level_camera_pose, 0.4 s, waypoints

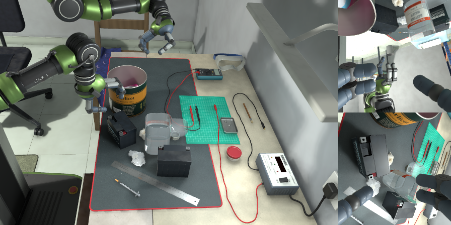R -142 651 747, 49 81 32, 68 -59 44, 55, tips 0 -37 134, 12 35 135, -12 35 135. L -20 573 946, -28 57 -77, 86 -21 -47, 46, tips 0 32 129, 12 -31 131, -12 -31 130. Base. Camera 862, 5 67 74, 100 -7 0
R465663437549581532568441544055t500500500i500500500m500500500 L495643487472557423586479453046t500500500i500500500m500500500 B500500500

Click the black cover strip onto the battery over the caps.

Rt500499500
